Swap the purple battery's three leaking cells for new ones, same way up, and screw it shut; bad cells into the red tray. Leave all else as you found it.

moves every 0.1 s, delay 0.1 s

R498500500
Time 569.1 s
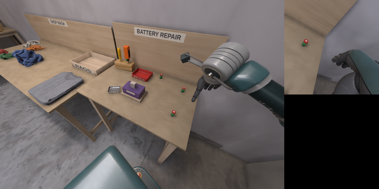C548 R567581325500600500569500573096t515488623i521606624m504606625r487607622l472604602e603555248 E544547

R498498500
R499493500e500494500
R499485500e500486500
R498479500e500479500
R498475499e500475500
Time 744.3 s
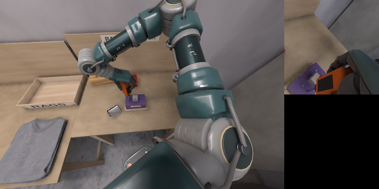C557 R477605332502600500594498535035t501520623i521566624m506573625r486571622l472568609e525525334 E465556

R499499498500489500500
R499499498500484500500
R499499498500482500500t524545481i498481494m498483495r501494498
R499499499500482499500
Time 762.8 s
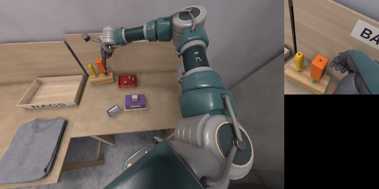C557 R436599380468595491473500596073t515503624i521590625m504590625r487591622l473592608e538536338 E465556

R492485493500500498500
hold
R501499499
hold
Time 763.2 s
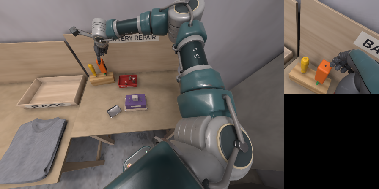C557 R433594378471595492473500596073t515503624i521590625m504590625r487591622l473592608e533531337 E465556

hold
hold
hold
R500499498
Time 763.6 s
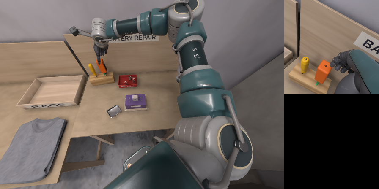C557 R433594378471595492473500596073t515503624i521590625m504590625r487591622l473592608e533531337 E465556

hold
hold
hold
hold
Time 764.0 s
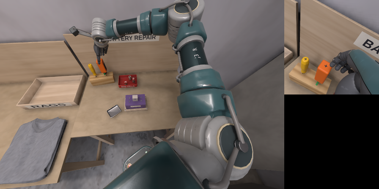C557 R433594378471595492473500596073t515503624i521590625m504590625r487591622l473592608e533531337 E465556

hold
hold
hold
hold
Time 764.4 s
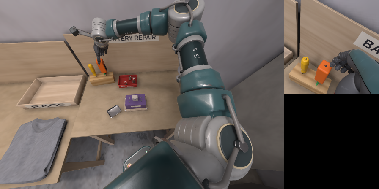C557 R433594378471595492473500596073t515503624i521590625m504590625r487591622l473592608e533531337 E465556

done
